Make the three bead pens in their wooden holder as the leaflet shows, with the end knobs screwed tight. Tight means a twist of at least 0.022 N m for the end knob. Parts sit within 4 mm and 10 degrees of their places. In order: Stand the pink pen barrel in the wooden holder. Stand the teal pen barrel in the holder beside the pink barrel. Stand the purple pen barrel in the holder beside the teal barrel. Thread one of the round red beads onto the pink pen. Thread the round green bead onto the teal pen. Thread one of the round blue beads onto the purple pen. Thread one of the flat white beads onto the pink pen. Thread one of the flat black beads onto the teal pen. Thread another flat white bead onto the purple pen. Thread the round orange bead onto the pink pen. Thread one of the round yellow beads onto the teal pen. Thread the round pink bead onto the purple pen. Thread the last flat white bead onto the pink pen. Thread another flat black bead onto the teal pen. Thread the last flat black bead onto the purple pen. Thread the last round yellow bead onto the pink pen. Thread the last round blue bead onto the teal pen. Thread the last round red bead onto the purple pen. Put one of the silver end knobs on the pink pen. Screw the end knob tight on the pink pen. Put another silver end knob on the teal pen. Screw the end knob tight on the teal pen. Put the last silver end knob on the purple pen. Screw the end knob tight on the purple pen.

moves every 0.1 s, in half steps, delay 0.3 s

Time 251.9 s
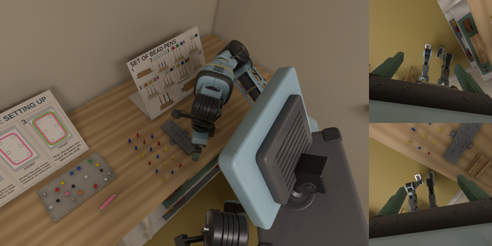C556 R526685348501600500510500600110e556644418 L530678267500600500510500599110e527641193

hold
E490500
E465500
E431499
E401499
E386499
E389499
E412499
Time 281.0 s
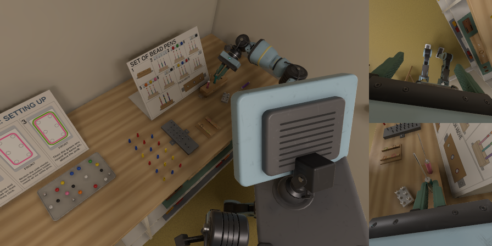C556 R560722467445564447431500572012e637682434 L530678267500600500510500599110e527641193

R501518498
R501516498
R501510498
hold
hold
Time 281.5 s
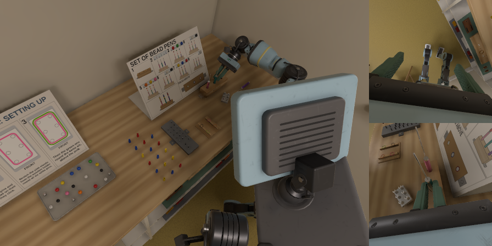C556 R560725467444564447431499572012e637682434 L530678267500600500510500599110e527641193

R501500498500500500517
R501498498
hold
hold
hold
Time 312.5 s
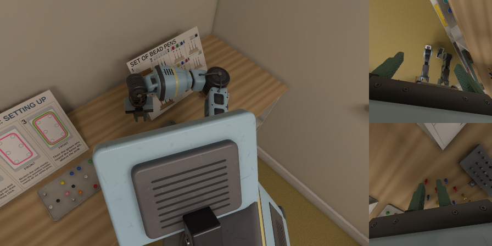C556 R467719391500600500599500515025e542671411 L468678234500600500505500600110e468641159

R416518431499486502500e400528472
R417518434500488500500
R418520432500488500500
R418520432499488502500
R422522438501488503500
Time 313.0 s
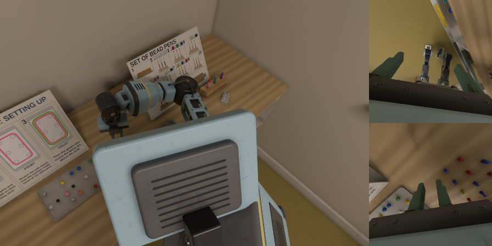C556 R442724370500600500596500529025e507684404 L468678234500600500505500600110e468641159

R430522445502488501500
R448524459500492500500
R468524476499494502500
R486516491
hold
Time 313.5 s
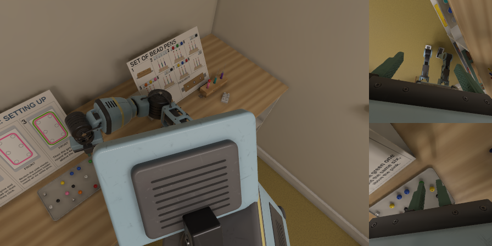C556 R423730354500600500592499538025e488689393 L468678233500600500505500600110e468641159

hold
hold
R503518499
R503536497
R503540497
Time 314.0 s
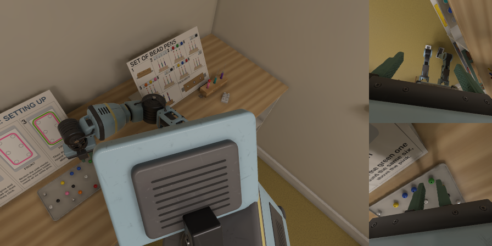C556 R419733351500600500591500541025e485691390 L468678233500600500505500600110e468641159

R501530498
R500516500
hold
hold
hold
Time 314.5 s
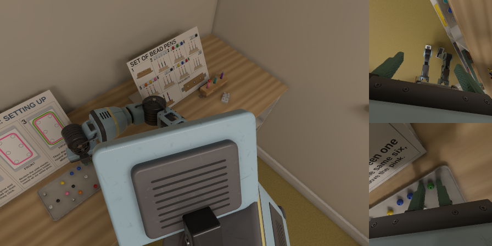C556 R419741350500600500591500541025e486694390 L468678233500600500505500600110e468641159

R500500500
R500498500
hold
R500498500500500500475
hold
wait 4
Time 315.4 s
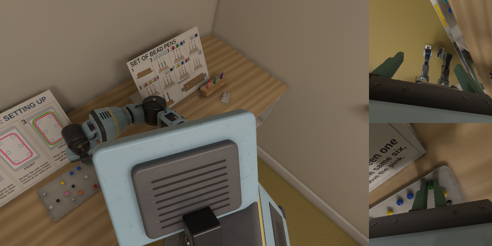C556 R419740350500600500591500541014e486694390 L468678233500600500505500600110e468641159

R503478503500502500500
R510460508
R535456529500506500500
R561464550500510500500
R576472564500510500500
R579478565501510498500
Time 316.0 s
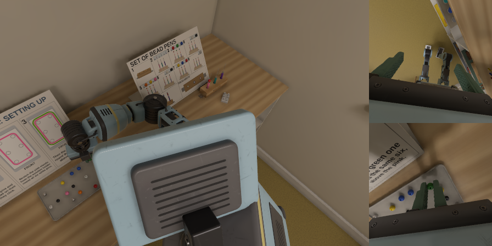C556 R421735352500600500592500540014e486692391 L468678233500600500505500600110e468641159

R579480565499512497500
R579482565498512499500
R581482566500512500500
R581480566501512498500
R579480567499510497500
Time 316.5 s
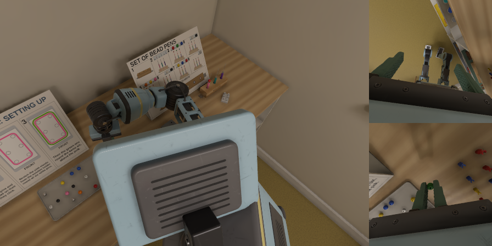C556 R444727371499600500596501528014e512684406 L468678233500600500505500600110e468641159

R579480567498510499500
R579480565500512500500
R579480565500512500500
R579480565500510500500e595462488
R581480566501510498500
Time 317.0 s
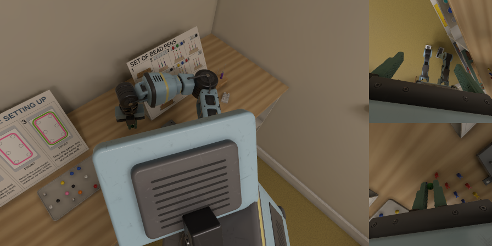C556 R463722388500600500598501519014e535675411 L468678234500600500505500600110e468641159

R581480567501512498500
R579482567500512500500
R579480565500512500500
R581480566501512498500
R579480565500512500500e559488469
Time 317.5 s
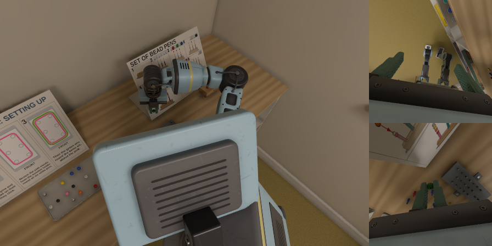C556 R485717406500600500600500508014e561664407 L468678234500600500505500600110e468641159

R579480565500510500500e555494470
R581480566500510500500e546494471
R581482566501512498500e539492473
R579482565501512498500e530496479
R579480567500512500500
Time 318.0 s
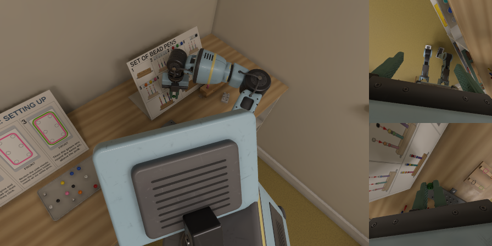C556 R509711426499600500600501497014e582658397 L468678234500600500505500600110e468641159

R579480567500512500500
R579480565501510498500
R579480565501510498500
R579482565503512499500
R579482565502512501500e500502500
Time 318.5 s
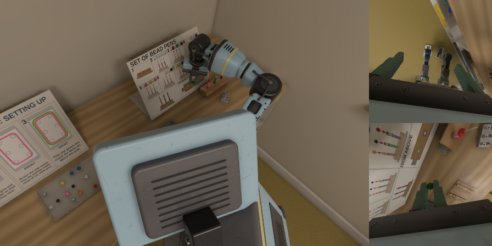C556 R529706442499600499599501487014e587657392 L468678234500600500505500600110e468641159

R579482565500510500500e491506508
R572484560501510498500
R564492553501510498500
R544506538
R524518523503504499500
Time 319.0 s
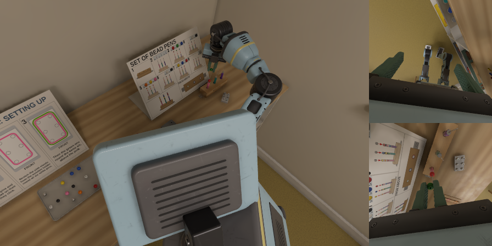C556 R551701460499600499597501477014e587657392 L468678233500600500505500600110e468641159

R509514510
hold
hold
hold
R499500496
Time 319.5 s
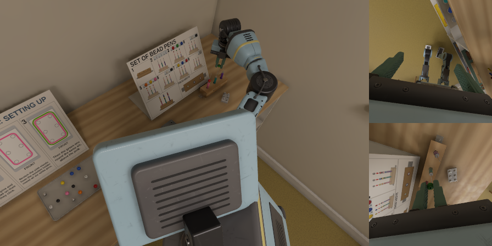C556 R559702467500600500596500472014e584657395 L468678234500600500505500600110e468641159

R499502491
R500504494
R501504498
R498506499
R498508499
R500508500
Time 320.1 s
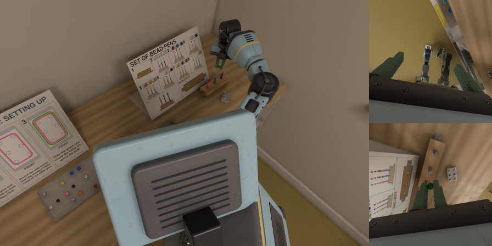C556 R559703466500600501596500472014e586657394 L468678233500600500505500600110e468641159

R500506500
hold
R500506500498500499500
hold
hold
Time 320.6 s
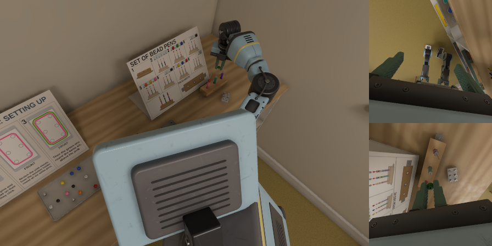C556 R559704466500600501596500472014e586658393 L468678233500600500505500600110e468641159

R499498502
R499492502
R500492500
hold
hold
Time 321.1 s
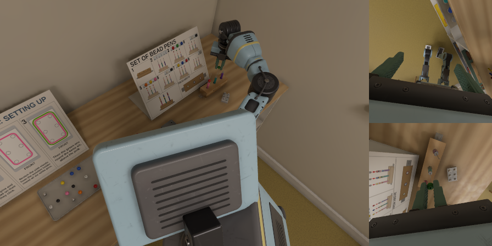C556 R559703466500600500596500472014e586658394 L468678234500600500505500600110e468641159

hold
R502502501
R502504501
R500506500
R500508500
R500508500
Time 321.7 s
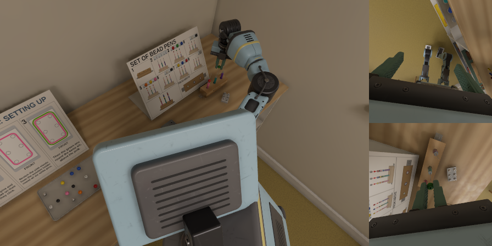C556 R559703466500600500596500472014e585657394 L468678233500600500505500600110e468641159

R500508500
hold
hold
R500498500
R500492500
R500492500
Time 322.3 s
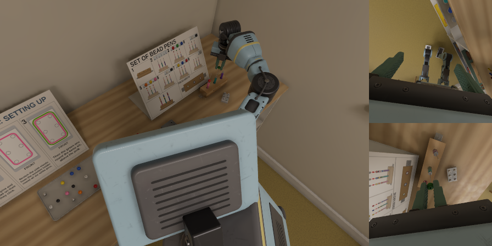C556 R559704466500600500596500472014e586658394 L468678233500600500505500600110e468641159

hold
R500498500
hold
hold
hold
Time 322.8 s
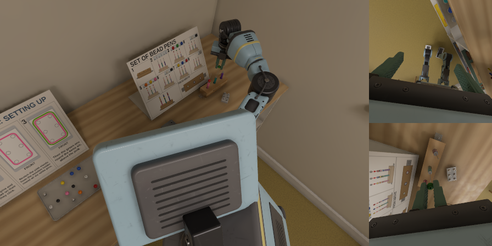C556 R559702466500600500596500472014e585657394 L468678234500600500505500600110e468641159

R502502501
R504506501
R502508501
R502508501
R501508498
R501506498
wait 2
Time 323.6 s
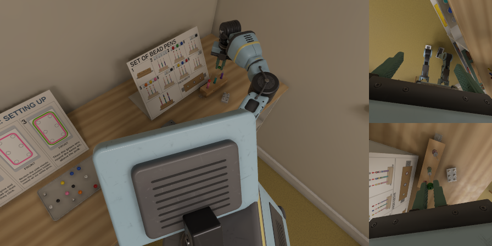C556 R560704466500600500596500472014e586657394 L468678234500600500505500600110e468641159

R499518502
R499538504
R499550504e503526505
R499554504e503526503
R499546504e504524501
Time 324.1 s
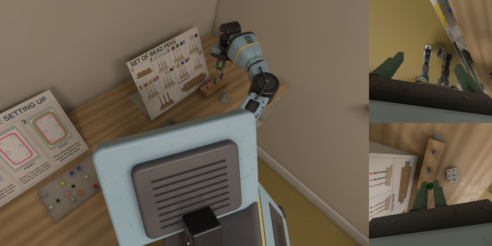C556 R560707466500600500596500472014e586659394 L468678233500600500505500600110e468641159

R499532502500500500511e502514501
R500516500
hold
hold
hold
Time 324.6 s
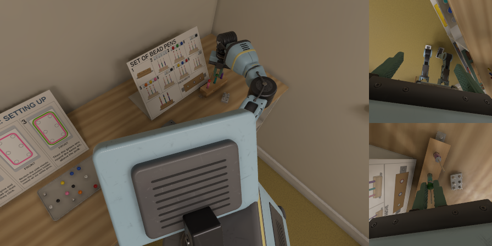C556 R560718467500600500596500472016e587664394 L468678234500600500505500600110e468641159

hold
R500476500
R500448500
R502422501
R496412494
R464442469500496500500e508482490
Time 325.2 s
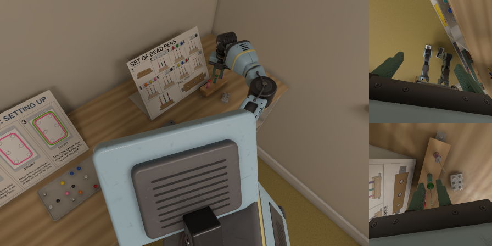C556 R560717467500600500596500472025e587663394 L468678234500600500505500600110e468641159

R432482445500492500500e520496484
R417506434500492500500
R416514431500492500500
R416516429499492502500
R416516429497492501500
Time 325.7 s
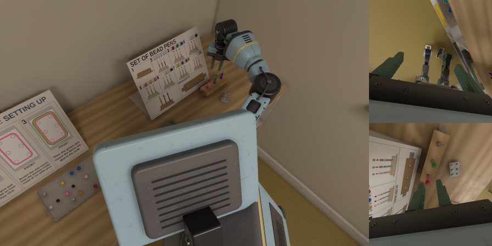C556 R550701459500600500597500476025e588656391 L468678233500600500505500600110e468641159

R414518431497492501500e491506508
R412518430499492502500e487510513
R414516429500492500500e482504515
R416516429500492500500e471504522
R416518431497492501500
